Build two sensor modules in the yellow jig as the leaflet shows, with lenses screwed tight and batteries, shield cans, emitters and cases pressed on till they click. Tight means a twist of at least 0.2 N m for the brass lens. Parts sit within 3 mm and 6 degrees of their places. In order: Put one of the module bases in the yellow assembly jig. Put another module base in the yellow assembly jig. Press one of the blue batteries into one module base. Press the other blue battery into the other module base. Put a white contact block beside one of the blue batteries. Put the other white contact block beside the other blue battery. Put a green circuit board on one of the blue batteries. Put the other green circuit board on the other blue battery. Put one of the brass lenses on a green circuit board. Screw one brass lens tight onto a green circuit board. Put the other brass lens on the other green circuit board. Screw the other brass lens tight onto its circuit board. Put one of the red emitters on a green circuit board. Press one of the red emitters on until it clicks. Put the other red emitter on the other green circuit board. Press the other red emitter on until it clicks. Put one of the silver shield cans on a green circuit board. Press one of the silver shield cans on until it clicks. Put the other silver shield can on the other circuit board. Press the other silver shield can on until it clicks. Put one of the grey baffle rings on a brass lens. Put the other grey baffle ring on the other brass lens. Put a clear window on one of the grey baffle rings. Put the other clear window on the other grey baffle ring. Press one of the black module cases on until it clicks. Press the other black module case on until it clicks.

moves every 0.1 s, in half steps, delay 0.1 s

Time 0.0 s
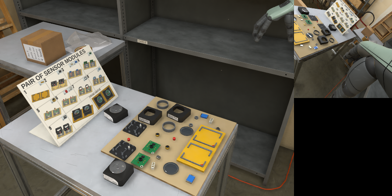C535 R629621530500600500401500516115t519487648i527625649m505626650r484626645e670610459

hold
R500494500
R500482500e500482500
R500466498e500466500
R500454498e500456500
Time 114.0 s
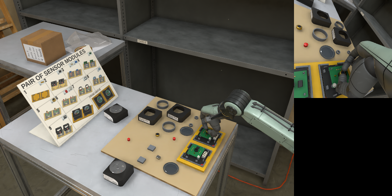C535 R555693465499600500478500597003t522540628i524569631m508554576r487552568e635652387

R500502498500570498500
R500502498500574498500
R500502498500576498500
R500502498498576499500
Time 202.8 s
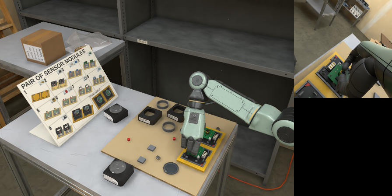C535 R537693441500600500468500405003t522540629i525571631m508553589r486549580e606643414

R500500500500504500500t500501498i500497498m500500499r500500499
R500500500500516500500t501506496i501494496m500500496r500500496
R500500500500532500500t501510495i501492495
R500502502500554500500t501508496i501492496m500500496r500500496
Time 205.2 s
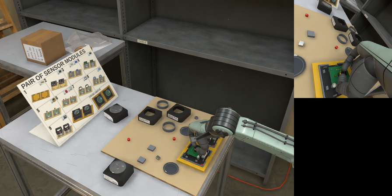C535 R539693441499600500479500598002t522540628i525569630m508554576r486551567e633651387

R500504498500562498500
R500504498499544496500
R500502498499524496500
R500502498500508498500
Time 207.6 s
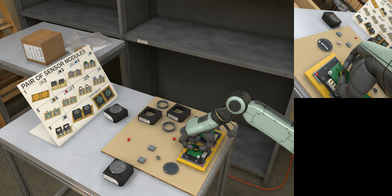C535 R538694442500600501402500520009t522536628i524576630m508552589r486548579e636652387

R498500500500434498500
R498500499498430499500
R498500499498428499500
R498500499500428498500
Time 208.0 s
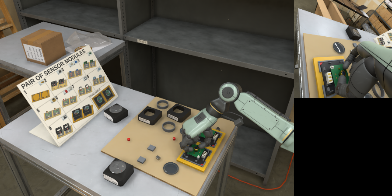C535 R538694441500600501408500462009t522536628i524576630m508552589r486548580e624650398

R500500498500428498500
R500500498498428499500
R500500498498440499500
R500500500500458498500
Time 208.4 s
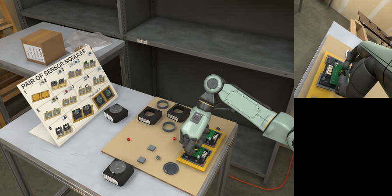C535 R537694441499600500435500424009t522536628i524576630m508552589r486548580e616647406

R502500500500478498500
hold
hold
hold
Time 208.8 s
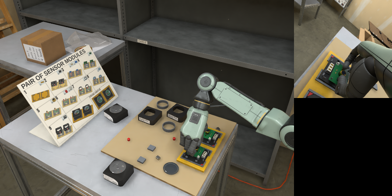C535 R537694441499600500447500415009t522536628i524576630m508552589r486548580e611645410

Rt500501500i500499500
R498502500t500505500i500495500
hold
R500500500500502500500i500495500
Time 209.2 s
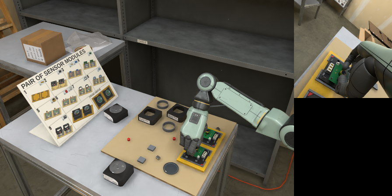C535 R537694441500600500447500416004t522539629i524573631m508552589r486548580e611645410

Rt500497500i500495500
Rt500497500i500499500
R500500498500502500500t501508496i502491495m500500498r500500498
Rt503520489i504483488m500500496r500500496
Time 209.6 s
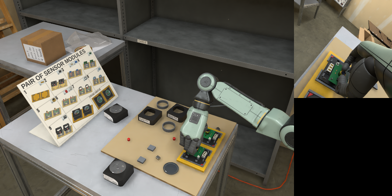C535 R537694441500600500446500416005t522537629i524570631m508552589r486548580e611645410

R500500500t504526485i505477484
R500502500500502500500m500500496r500500496
R500502500500504500500t504527485i506475483m500500496r500500497
R502502500500512500500t504527484m500500496r500501497
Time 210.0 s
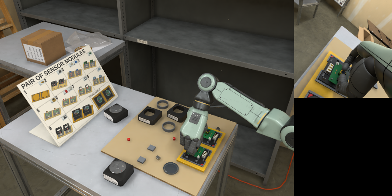C535 R537694441500600500444500417002t522540628i525569630m508552584r486549575e612646410

R500504502500540500500t504527484m500500496r500501497
R500504502500568498500m500500496r500501497
R502504501502580500500
R504504501502582500500m500501497r500501497
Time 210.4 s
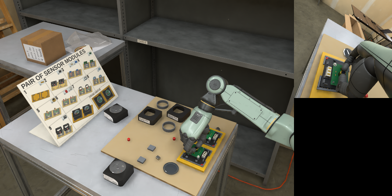C535 R537694441501600500418500442002t522540629i524569631m508552579r486550571e618648405

R504504501500578500500
R502504501500574502500
R502504501502570501500m500501499r500501499
R502504500502564500500
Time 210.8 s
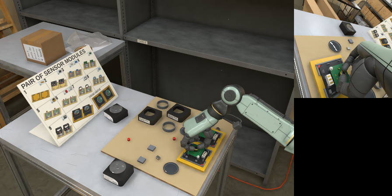C535 R538694442500600500400500497002t521540629i524569631m508553576r486551568e629651392

R502504500500562500500
R504504499500560500500
R504506499502558500500
R504506501502554500500
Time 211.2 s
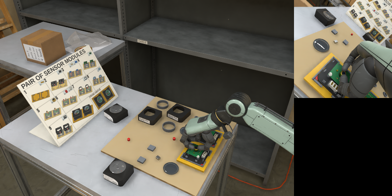C535 R538694442500600499409500542002t518540629i524569631m508554576r486551568e637652386

R504508501502548500500
R504510499500540500500
R502510500500522500500t511527483
hold
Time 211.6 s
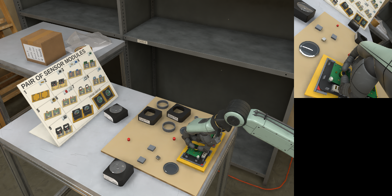C535 R538694442499600500427499568002t516540628i524569631m508554576r486551568e639651385

hold
R501510498500502498500
hold
hold
Rt509521488i504480488
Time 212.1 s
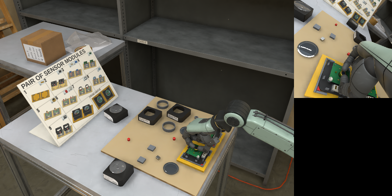C535 R539694442499600500428499569002t517540628i524569631m508554576r486551568e639652385

R501510498500498498500t503508497i501493497
R500510498500494498500t500499500i499500500
R500510498500486500500i500501500
R500508498500472500500t500499500i500501500
R500504500500460498500t500499500i500501500
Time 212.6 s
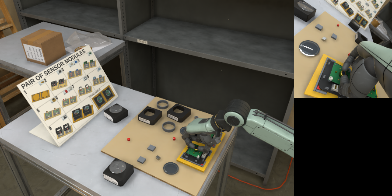C535 R538694442500600500424499565003t517539628i524570631m508554576r486551568e639652385

R500500500500452500500t500497500i499503500
R498498500500448500500t502494500i499507500m500499504r500499503
R498498500500444500500t504496500i499507499m500498508r500498507
R498498500500440500500t504500501i499504500m500498509r501497508
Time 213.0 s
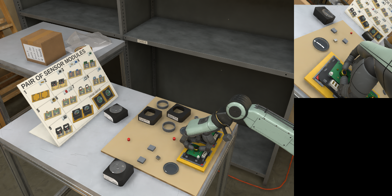C535 R538695442500600501404500529011t518535628i524575631m508553578r486551569e635652387

R498498500498440500500t503502500i500501500m500500507r500498507
R498498500498440500500i500499500m499500505r500499505
R498498500500448500500t501501500i500499500m499500504r500500503
R499496502500460498500
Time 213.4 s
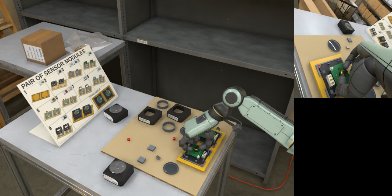C535 R538694441500600501401500489010t521536628i523578630m508552587r486548578e630651392

R500496500498476499500r500500501
hold
hold
Ri500499500
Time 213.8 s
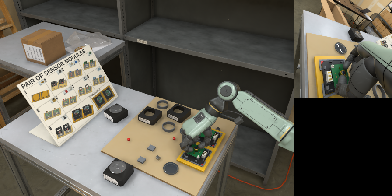C535 R538694441500600500405500469009t522536629i523577631m507552589r487548579e626650396

Rt501503500i501495500
Rt501504500
R500500500500502500500t500504500i500495500
Ri500495500
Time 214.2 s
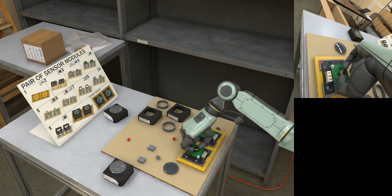C535 R538694441500600500405500470004t522539629i524573631m507552589r486548580e626650396

Rt500496500i501495500
R500500500502502500500t501502497i501495497
Rt502514492i503487492m500500497r500501497
R500500500500502500500t503525486i504480486m501500496r500500496
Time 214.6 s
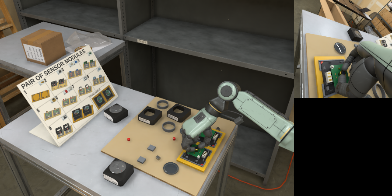C535 R538694441500600500404500471004t522538629i525569631m507552589r486548580e626651396

R500502500t503526485i504478484
R502502500500504500500t504528484i505475483m500500496r500500497
R502502500500510500500m500500496r500500497
R500502500500534500500m500500496r500500497
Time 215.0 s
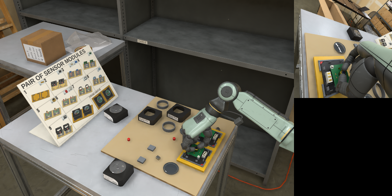C535 R538694442500600500404500473002t522540628i525569630m508552585r486548575e627651396

R502504500500556500500m500500496r500501497
R502504500500564500500m500500496r500501497
R502504500500564500500
R502504501502560500500m500501497r500501497
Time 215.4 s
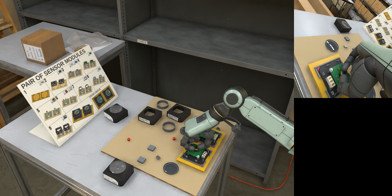C535 R538694441500600500400500508001t518540629i524569631m508552579r486549571e633651389

R502504501502558500500
R504506501500558500500
R504506499500552500500t511528482m500501499r500502499
R503508497502544500500
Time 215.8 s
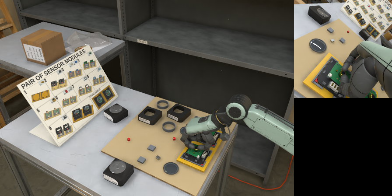C535 R538694442500600500414500550001t516541629i524569631m508553576r486550568e638652385

R501510498502534500500
hold
hold
hold
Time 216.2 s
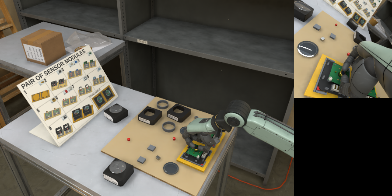C535 R539694442499600501428499569001t516541629i524569630m508554576r486552568e639651385

R500510498500498498500t508516492i503485492
R500510498500494498500t501502499i500498499
R499510496500490500500t500499500i500501500
R499508496500488500500
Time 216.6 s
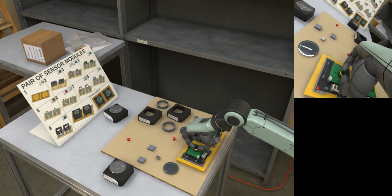C535 R539694442500600501425499567002t516541628i524569630m508554576r486552568e639652385

R500504498500488498500t500499500i500501500
R500498498500490498500t500498500i500501500
R502494500500492500500t500495500i499505500
R500488500t504493501i499508500m500499506r500498505
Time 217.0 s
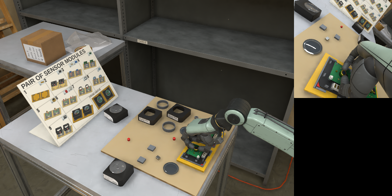C535 R539694442500600501420500560006t515538628i524572631m508554576r486552568e639652385

R500484500t505497500i499506500m500499507r500497508
R500482500t505500500i500502500m500500507r500497508
R499482502m500500507r500499506
R496484507t502501500m500500506r500500504
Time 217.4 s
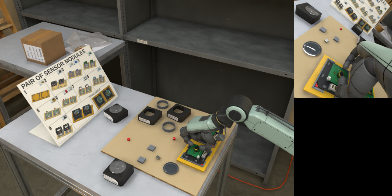C535 R539691442500600501420500559011t521535629i523577631m508553583r486549576e639652385

R485490522500502500500m500499505r500500503
R470496538500506502500
R456504558500510502500
R447512570502512501500
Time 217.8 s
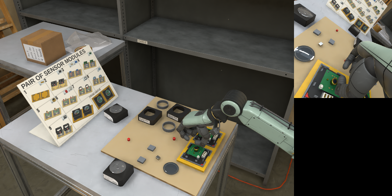C535 R533689450499600501422499563010t522535629i524577631m508552589r486549580e630651390

R446524575503512503500
R451532568503512503500
R465528550
R478518530502504501500
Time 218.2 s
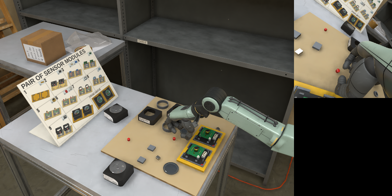C535 R523694464498600501427498568010t522535629i524577631m508552589r486549580e621650397

R491510513502504501500
hold
hold
hold
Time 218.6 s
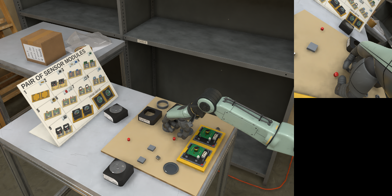C535 R521696466498600502428497570010t522535629i524577631m508552589r486549580e618649399

R494504493t500501500i500498500
R489508488i500498499
R492512492t501507497i501493497m500500498r500500498
R497516497t500502500i500499500m500501500r500499500
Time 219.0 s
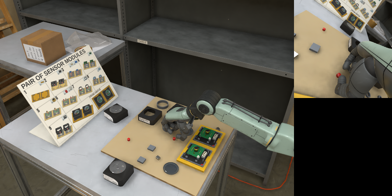C535 R519698465498600502428497570007t522537628i524574629m508552589r486549579e617649398

R500516500t500503499i500497499m500500499r500500499
R502514500t500497502i500502502m500500502r500500501
R502508500t500499500i500499500m500500501
R500502500t500499501i500502501
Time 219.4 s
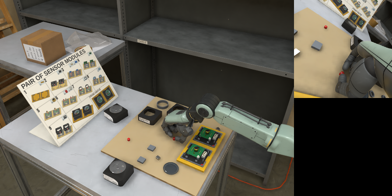C535 R520701464498600502428497570005t523538628i524573630m508552589r486548579e618649398

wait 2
Rt500504500i500497500
Rt500505500i500495500
hold
Rt500503500i501495500
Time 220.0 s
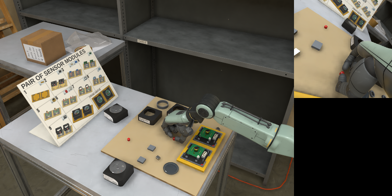C535 R520701465498600503428497570002t523541629i524572630m508552589r486548580e618649398

Rt500502500i501495500
Rt500498500i499500500
Rt500501499i500499499m500500499r500500499
Rt500503498i500498498m500500497r500500497
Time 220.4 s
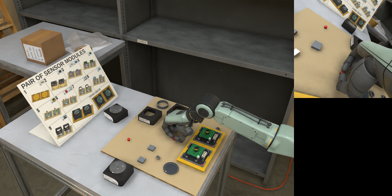C535 R519701465498600503428497570000t522543629i525568631m508552589r486548580e618649398

Rt500504498i501496498m500500496r500500496
Rm500500496
Rm500500496r500500497
Rt501504498i501496498m500500496r500500497
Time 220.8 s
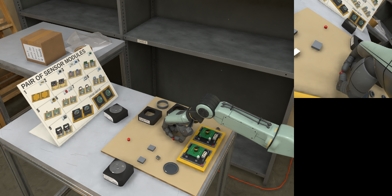C535 R519701465498600503428497570000t522543628i525568630m508553585r487548576e618649398

Rt501505498i501495498m500500496r500500497
Rm500500496r500501497
R500496500
R500488500m500500497r500501497
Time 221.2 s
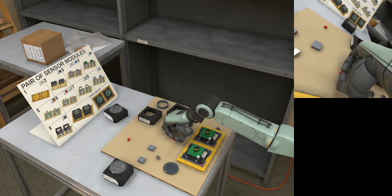C535 R520701465498600503428497570000t522543628i525568630m508553580r486549572e618649398

R503472495
R510456483500498500500t501506498i501494498m500501498r500501497
R523450466500496500500
R536456444500496500500
